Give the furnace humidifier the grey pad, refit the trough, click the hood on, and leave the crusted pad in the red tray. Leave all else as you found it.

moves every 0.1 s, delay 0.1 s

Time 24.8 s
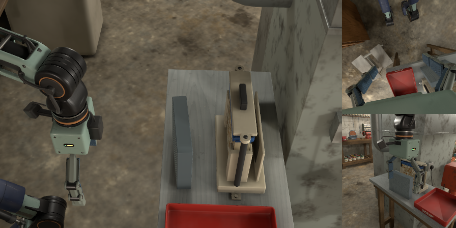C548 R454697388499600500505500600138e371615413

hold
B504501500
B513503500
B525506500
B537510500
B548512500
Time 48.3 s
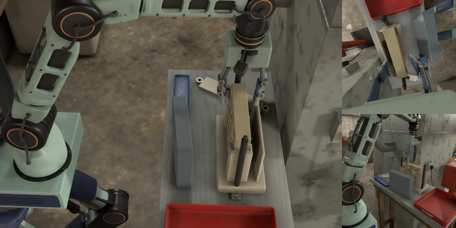C548 R542703445499600501400499505070e456624428

R502527498
R500517500
R500507500
hold
hold
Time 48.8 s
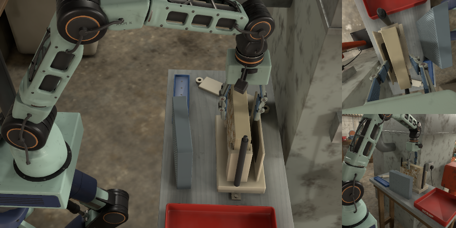C548 R543713444500600500400500505070e459625428

hold
R500499500500500500460
R500500500500500500460
R500500500500500500460
R500500500500500500460
R500500500500500500460
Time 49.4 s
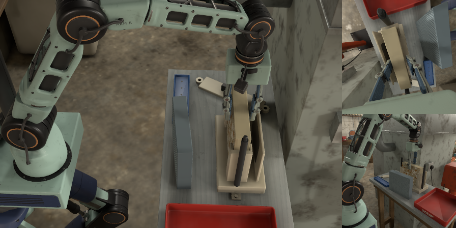C548 R543713444500600500400500505042e458625428

R500500500500500500462
hold
hold
R500495500
R500486500
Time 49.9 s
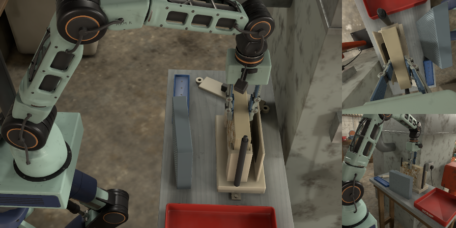C548 R543712444500600500400500505037e458625428

R500472500
R500459500
R500452501
R500450501
R499451500
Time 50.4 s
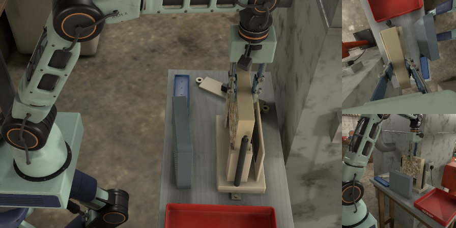C548 R543693444500600500400500505037e457624428

R498453500
R491464500
R479478501
R468489499500502500500
R464495494500505500500
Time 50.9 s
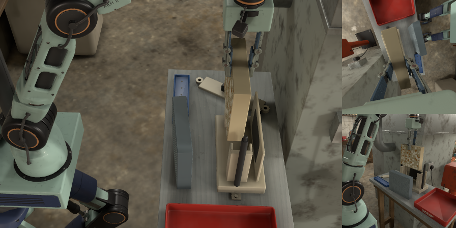C548 R537675445500600500400500505037e454622429

R467498483500512500500
R474498468500519501500
R477499458500525501500
R477499453500528501500
R477499453499529500500
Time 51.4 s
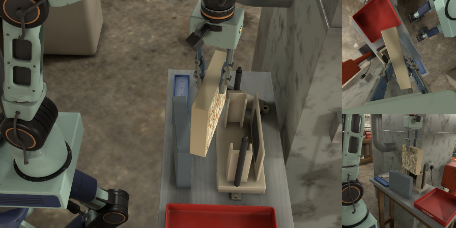C548 R520674430500600501407500538037e434616429

R479499452499529500500
R485501451499530501500
R494502452500530501500
R506505453500529500500
R516507453499529500500
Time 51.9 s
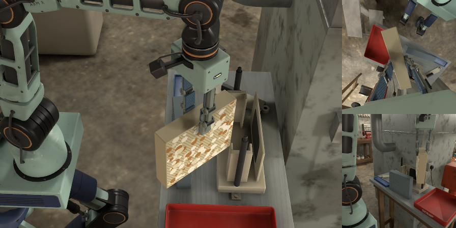C548 R513675403500600501443500582037e428615427

R522510455499529500500
R525514455500529500500
R523522460500526499500
R519533467499521499500
R513540477499515500500
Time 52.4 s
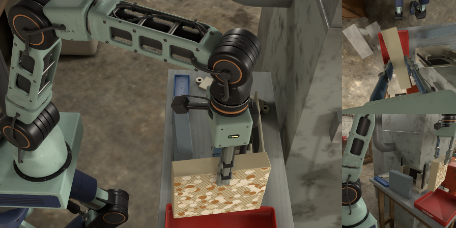C548 R524684379500600500492500600037e444619418

R508545486499509500500
R505541494499504499500
R501531499
R500518501500500500500
hold
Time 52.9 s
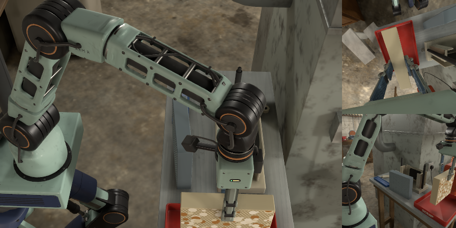C548 R528705374501600499505501600037e450622414

R500500500
hold
R499499500
R499503501
R500511501
R500519500
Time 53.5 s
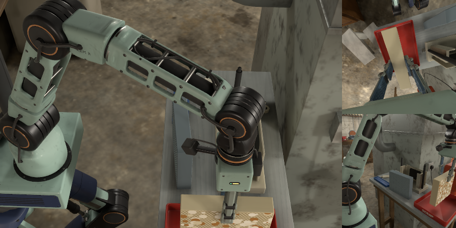C548 R527707374500600499505501600037e450622414

R500525500
R499523500
R500516500
R500508500
hold
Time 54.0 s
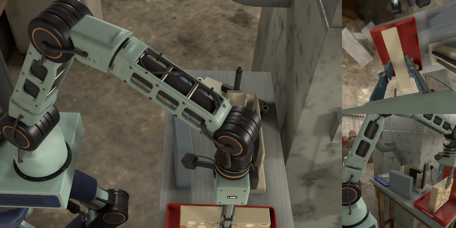C548 R528718374500600499505501600037e452624413

hold
R500500500
hold
R500501500500500499533
hold
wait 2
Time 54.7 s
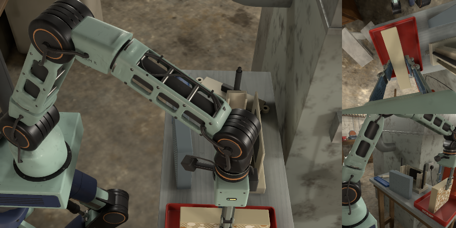C548 R527719374500600500505500600046e453624413

hold
hold
R500494500
R500485500
R499474502500499500500
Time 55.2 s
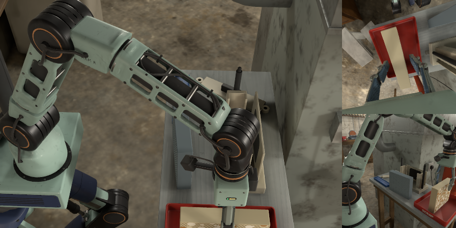C548 R527718374501600499505500600070e452623413

R498465505500497501500
R496468513500491501500
R492480524500484500500
R488492535500477500500
R486497542500472500500
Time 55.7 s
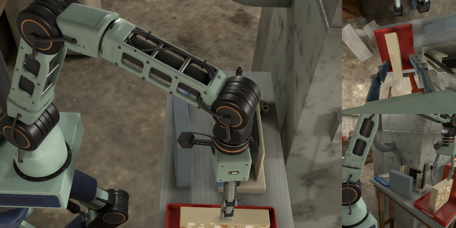C548 R526704380501600499491501600070e446620417

R486500545500470501500
R485500547500469501500
R485500546500470501500
R485500546501470501500
R485500546501469501500
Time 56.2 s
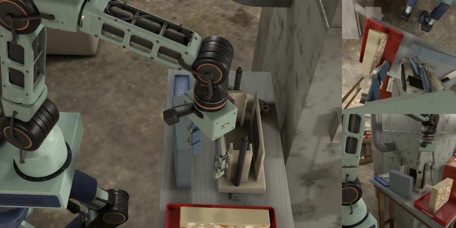C548 R518703404501600499439501579070e433616425

R485499546500469500500
R485499546500470500500
R485500546501470501500
R486502543501471501500
R488504537500473501500
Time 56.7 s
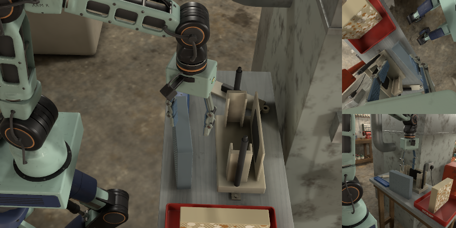C548 R510703430501600500405501531070e423614430

R492508527500477501500
R496512514501483500500
R498511505501490500500
R499505501
hold
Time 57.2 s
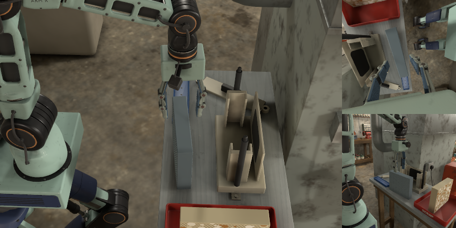C548 R506708442500600500400500494070e422614432

hold
R500505496
R501511494500500500500
R501519495
R500525498
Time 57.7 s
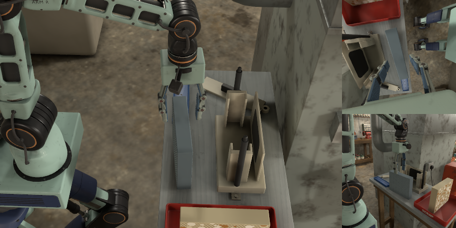C548 R506710441500600500400500493070e423614432

R500523500
R500516500
R500508500
hold
hold
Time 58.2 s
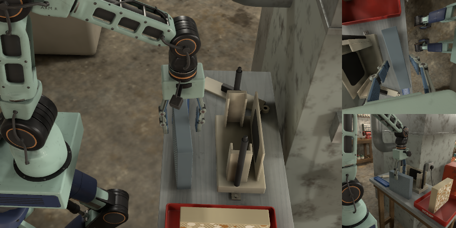C548 R506720440500600500400500493070e426615431

R500500500500500500460
R500500500500500500460
R500500500500500500460
R500499500500500500460
R500500500500500500460
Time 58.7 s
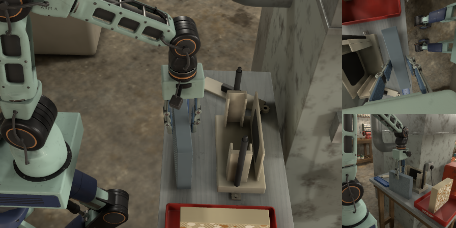C548 R506720440500600500400500493041e426615431

R500500500500500500490
R500500500500500500490
R500500500500500500490
hold
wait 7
R500493500
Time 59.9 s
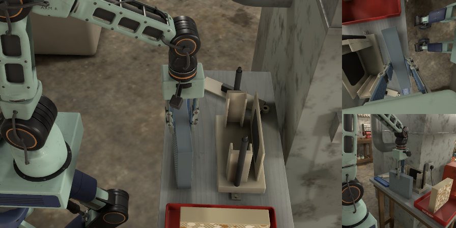C548 R506720440500600500400500493037e426615431

R500483500
R500468499500501500500
R500455499500502500500
R500447500500502500500e487499497
R501446501500503500500e492499495
